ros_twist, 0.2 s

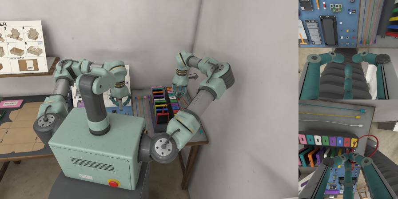R 549 -251 268, -3 -3 -100, -99 14 2, 0, tips 0 -7 147, 7 3 148, -7 4 148. L 379 54 269, 0 0 -100, 74 -67 0, 22, tips 0 20 133, 16 -10 132, -16 -9 133. Base. Camera -360 -235 1002, 74 13 -66, 19 -98 2

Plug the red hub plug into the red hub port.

right_twist: {linear: {x: 0.002, y: -0.001, z: -0.164}, angular: {x: -0.01, y: 0.02, z: -0.02}}
right_gripper: {position: 0.000}
right_thumb: {thumb_x: 0.000, thumb_y: 0.000, thumb_z: 0.000}
right_index: {index_x: 0.000, index_y: 0.000, index_z: 0.000}
right_middle: {middle_x: 0.000, middle_y: 0.000, middle_z: 0.000}
left_twist: {linear: {x: 0.000, y: 0.000, z: 0.000}, angular: {x: 0.00, y: 0.00, z: 0.00}}
left_gripper: {position: 0.022}
left_thumb: {thumb_x: 0.000, thumb_y: 0.000, thumb_z: 0.000}
left_index: {index_x: 0.000, index_y: 0.000, index_z: 0.000}
left_middle: {middle_x: 0.000, middle_y: 0.000, middle_z: 0.000}
cmd_vel: {linear: {x: 0.000, y: 0.000}, angular: {z: 0.00}}
